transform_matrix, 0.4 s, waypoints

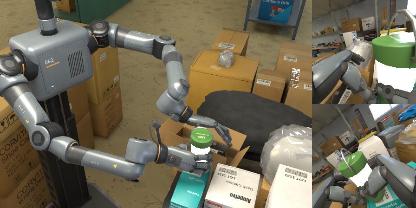R 763 80 1267, 8 92 -38, 100 -8 0, 49, tips 16 12 124, 26 75 125, 6 79 125, -16 85 121. L 760 154 1236, 53 -14 -83, -60 -76 -25, 96, tips 17 18 120, 29 -106 123, 6 -107 125, -18 -107 121. Camera 1165 -585 2030, -54 59 -60, 73 68 1
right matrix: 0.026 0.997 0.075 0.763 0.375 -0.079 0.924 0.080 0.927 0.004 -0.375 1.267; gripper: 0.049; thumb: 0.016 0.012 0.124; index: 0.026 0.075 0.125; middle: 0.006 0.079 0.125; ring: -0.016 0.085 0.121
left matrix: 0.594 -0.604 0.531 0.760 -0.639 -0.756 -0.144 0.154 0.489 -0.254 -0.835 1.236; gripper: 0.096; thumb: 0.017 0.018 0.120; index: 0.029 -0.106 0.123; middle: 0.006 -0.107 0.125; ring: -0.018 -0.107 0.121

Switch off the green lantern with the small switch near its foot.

right matrix: 0.025 0.997 0.072 0.763 0.375 -0.076 0.924 0.080 0.927 0.004 -0.376 1.266; gripper: 0.034; thumb: 0.019 0.045 0.117; index: 0.024 0.056 0.121; middle: 0.006 0.067 0.122; ring: -0.016 0.082 0.121
left matrix: 0.600 -0.597 0.532 0.768 -0.634 -0.761 -0.140 0.169 0.489 -0.254 -0.835 1.236; thumb: 0.016 0.009 0.123
